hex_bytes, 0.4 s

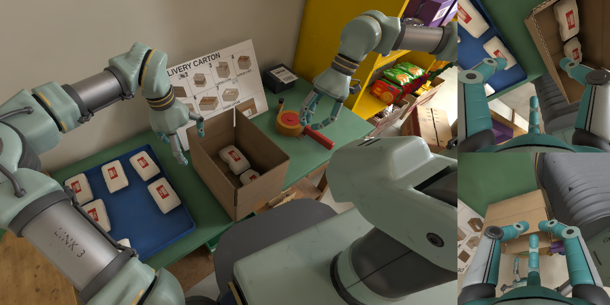R 215 476 490, -35 91 -24, -13 -30 -94, 20, tips 0 -18 146, 16 9 147, -15 9 147. L -132 495 430, 14 99 3, 79 -13 60, 96, tips 0 56 147, 49 -28 146, -49 -28 146. Base. Camera 733, -1 78 63, 100 2 0

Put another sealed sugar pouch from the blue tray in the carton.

800800800800800800DCC800800800800800800800800800B9955C90889784F7BB525800800800800800800800800800800800800
